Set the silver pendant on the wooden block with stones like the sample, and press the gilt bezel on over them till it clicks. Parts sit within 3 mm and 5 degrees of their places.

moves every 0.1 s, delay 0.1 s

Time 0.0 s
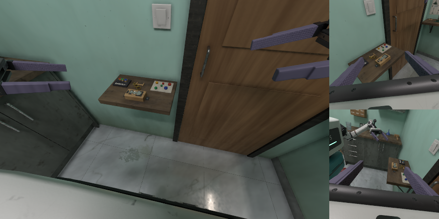C549 R557528312406531516516497599128e627558247 L420551330576536554559496420128e372569231

hold
B500500504
B500500513
B500500527
R499500500 L499500500 B500500540
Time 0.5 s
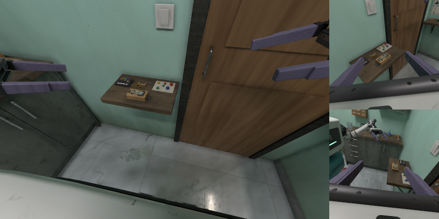C549 R557528312406531516516497599128e627558247 L420551330576536554559496420128e372569231

B500500551
R499500501 L499500499 B500500559
L499500499 B500500566
R499500500 B500500571
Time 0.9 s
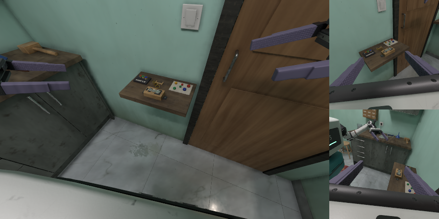C549 R557528313406531516516497599128e627558247 L420551330576536554559496420128e372569231

B500500573
B500500573
L500500500 B500500570
B500500564
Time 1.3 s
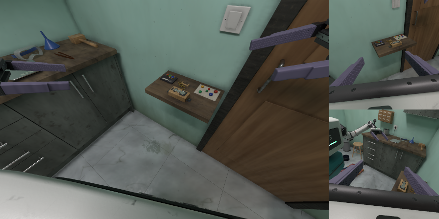C549 R557528313406531516516497599128e628558244 L420551330576536554559496420128e373569234

B500500556
B500500546
L501500500 B500500535
R501500500 B500500522
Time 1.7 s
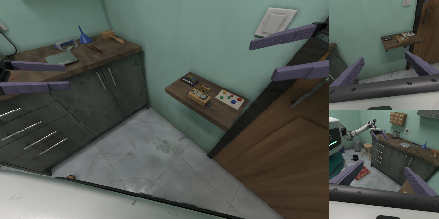C549 R557528313406531516516497599128e627558247 L420551330576536554559496420128e372569231

L501500501 B500500510
R502500499 L502500501
hold
hold
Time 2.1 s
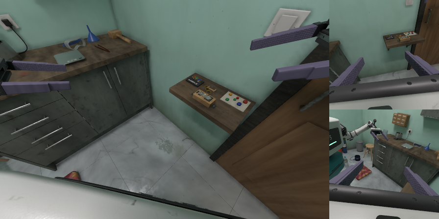C549 R557528312406531516516497599128e627558247 L420551330576536554559496420128e372569231

hold
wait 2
R500502501502500499500
R499505502504499497500
R498508503506498496500
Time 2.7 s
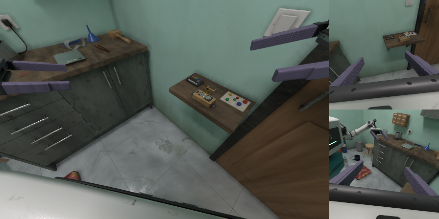C549 R557528313406531516516496599128e627558247 L420551330576536554559496420128e372569231

R498511505508498494500e500498501
R498513506510498492500e501497500
R498515507512497491500e500498501
R498517508514496490500e500498502
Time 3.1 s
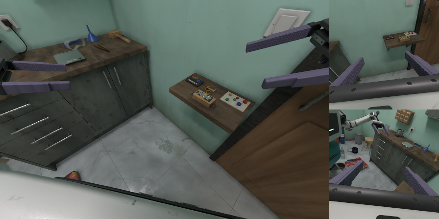C549 R556534315410539518511480597128e627558248 L420551330576536554559496420128e372569231

R499520508515495488500e500498502
R500522509517494486500e500498502
R500524509518492485500e500496502
R501525510519490484500e499497503
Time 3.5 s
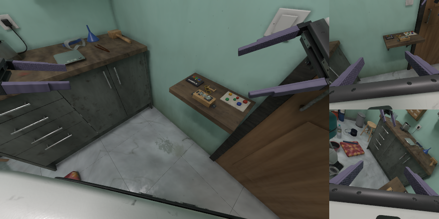C549 R556541318415549521499459591128e626557248 L420551330576536554559496420128e372569231

R503526511521489482500e499498503
R504528511521487480500e499498503
R505528510522485479500e500497502
R506528510522483478500e500495503
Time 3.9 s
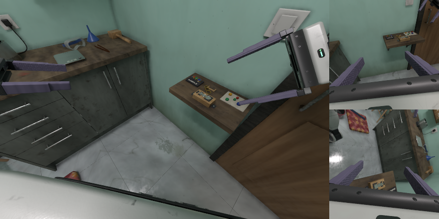C549 R557555323428565525465435568128e626556250 L420551330576536554559496420128e372569231

R509528511522481477500e499496504
R510526511522479475500e499498503
R512526511521477474500e499496504
R513525511520475473500e500494503
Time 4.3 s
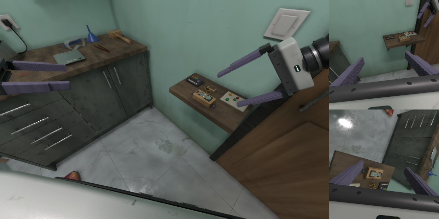C549 R561567328447579531426439528128e626554251 L420551330576536554559496420128e372569231

R514523511519474472500
R516520511518473472500
R517518511516471471500
R517516511514470470500
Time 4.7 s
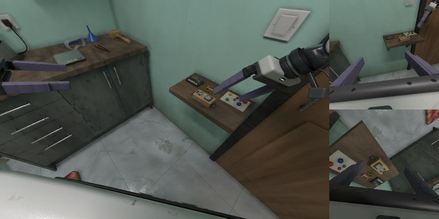C549 R568577333469587537406475479128e625553253 L420551330576536554559496420128e372569231

R517514510513470469500
R518512510511469469500
R518508510509469469500
R516506510508470469500
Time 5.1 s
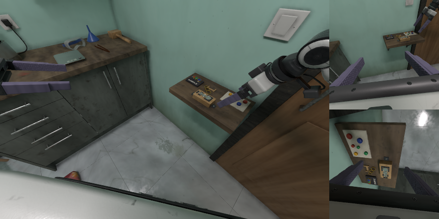C549 R575583337489589543422519441128e625552254 L420551330576536554559496420128e372569231

R515504510506471469500
R515502509504471469500
R514500509503472469500
R513498509502474470500
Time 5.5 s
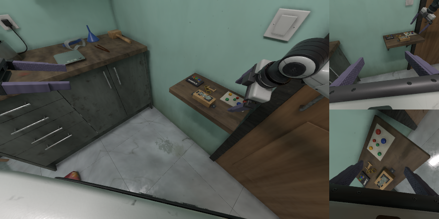C549 R582584342512584553481554418128e625548255 L420551330576536554559496420128e372569231

R511497508501475471500e499499502
R509496507500477472500e499499502
R508496506499479473500e499498502
R507494506498480474500e499498502
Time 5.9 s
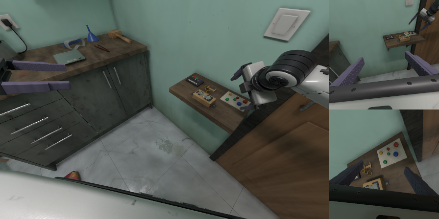C549 R587583346526575561536551422128e624547256 L420551330576536554559496420128e372569231

R506494506498482476500e499498502
R505494506498484478500e500498501
R503494505498486480500e500498501
R502494504498487481500e500497501
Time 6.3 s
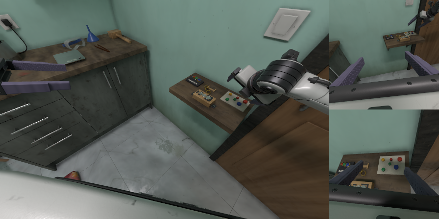C549 R589580348534567566567532433128e624546257 L420551330576536554559496420128e372569231

R502494503498489483500e500497501
R502495503498491486500e500500500
R501496502499493489500
R501498501499495491500
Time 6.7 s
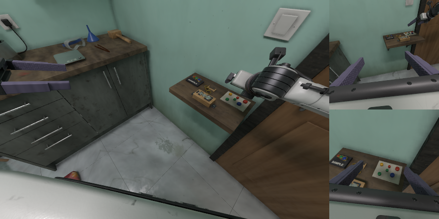C549 R590578350539559571584510446128e624546257 L420551330576536554559496420128e372569231

R501498501499496493500
R500498501499497496500
hold
hold
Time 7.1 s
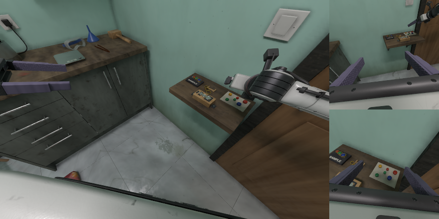C549 R591577350540556572588500452128e624545257 L420551330576536554559496420128e372569231

R501501501500500500460
R506504506500500500460
R513509511500501500460
R521516518500500500460
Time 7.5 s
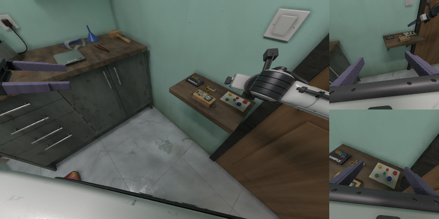C549 R593578352540556572588500452115e624546257 L420551330576536554559496420128e372569231

R525521523500500500460
R522520520501500500460
R515517514501500500460
R511515509500500500464
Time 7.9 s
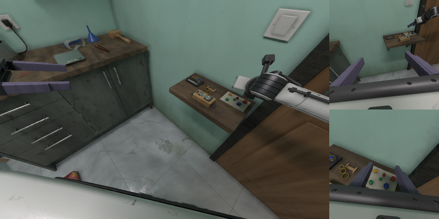C549 R602587361540556572587500451047e624549255 L420551330576536554559496420128e372569231

R508515507
R505516505
R503516503
R502515502
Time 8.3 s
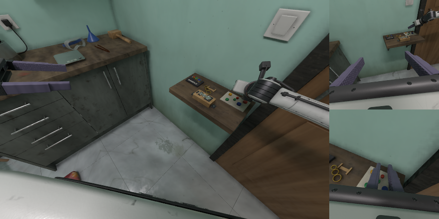C549 R605593363540556572587500451022e624550256 L420551330576536554559496420128e372569231

R500514501
R500508500
hold
hold
